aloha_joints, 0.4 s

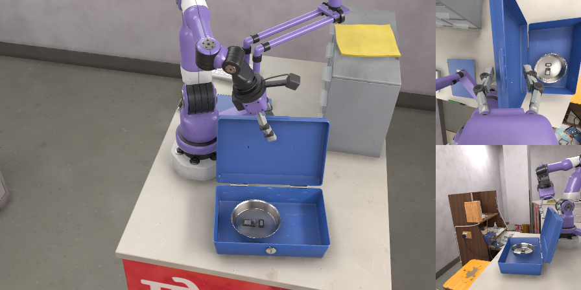R joints 21 -28 133 -65 61 -13, 168 83 1145, 13 42 -90, 81 -57 -15, 55. Camera 850 -512 1898, -62 41 -67, 55 84 1
[0.375, -0.484, 2.322, -1.139, 1.062, -0.221, 0.67]

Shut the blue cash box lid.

[0.514, -0.451, 2.252, -1.170, 1.073, -0.335, 0.67]
